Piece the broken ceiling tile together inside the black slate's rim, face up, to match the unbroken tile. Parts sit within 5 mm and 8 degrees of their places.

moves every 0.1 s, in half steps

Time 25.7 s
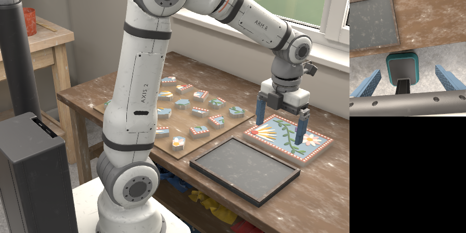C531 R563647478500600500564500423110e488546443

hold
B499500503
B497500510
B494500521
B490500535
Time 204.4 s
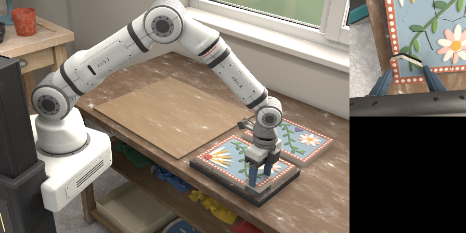C531 R561703501500600500573500568063e492584513

hold
hold
R499502501
R499506501
R499510501
R499510501
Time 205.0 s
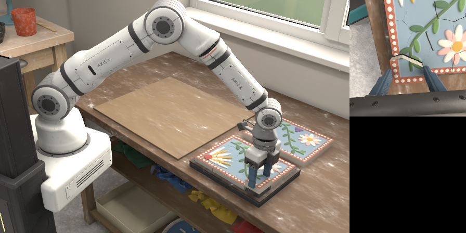C531 R561705502500600500573500568063e492585513

R500510503
R500508503
R500508503
R500510503
R500510503
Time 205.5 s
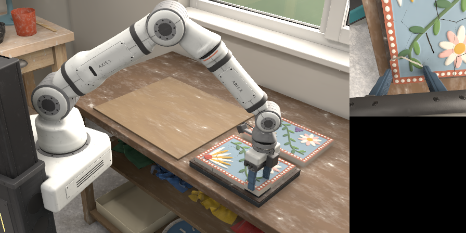C531 R561708502500600500573500568063e493587514

R499508501
hold
R500502500
hold
hold
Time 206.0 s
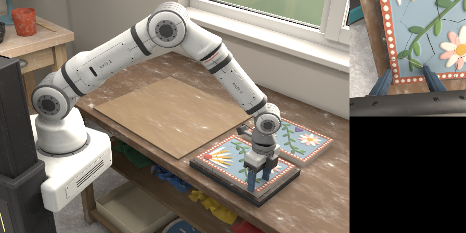C531 R561709503500600500573500568063e494587514

hold
R500498500
hold
R500498500500500500510
R499498499500500500505
hold
R500500500
hold
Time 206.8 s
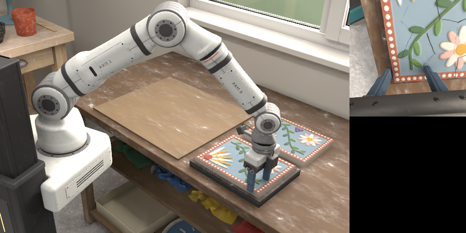C531 R561709502500600500573500568068e494587514

hold
R500498500
R500486500
R500472500
R499454499
R500440497500500500540
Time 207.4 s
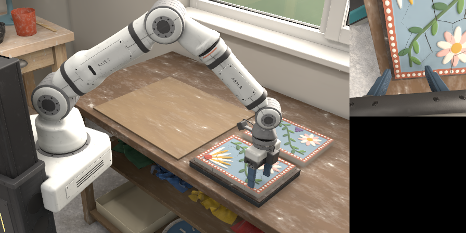C531 R561705503500600500573500568068e492584514

R498418490500500500540
R496404478500500500540
R489412453500502500532
R483432432
R483464423500504500500
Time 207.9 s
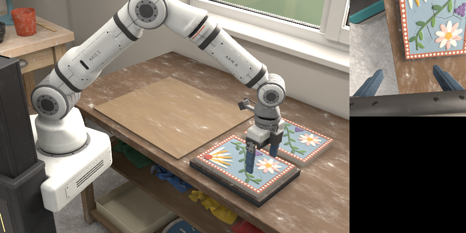C531 R559683495500600500574500568101e482574511

R485488430
R488500447500502500500
R492500464
R496500480
hold
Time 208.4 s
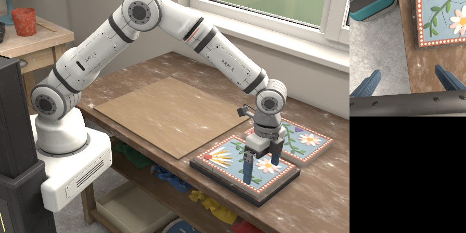C531 R556680480500600500575499566110e480574505

hold
hold
hold
hold
hold
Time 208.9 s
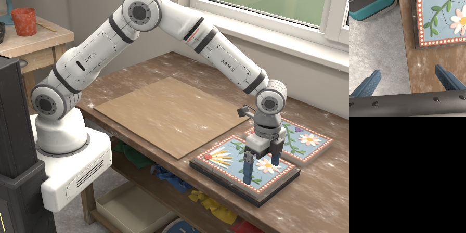C531 R556680480500600500575500566110e480574505

hold
hold
hold
hold
hold
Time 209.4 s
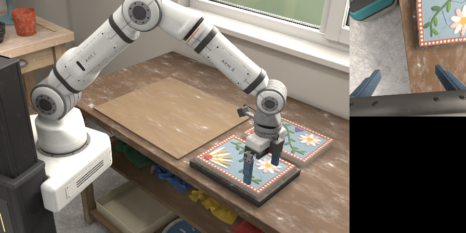C531 R556680480500600500575500566110e480574505

done
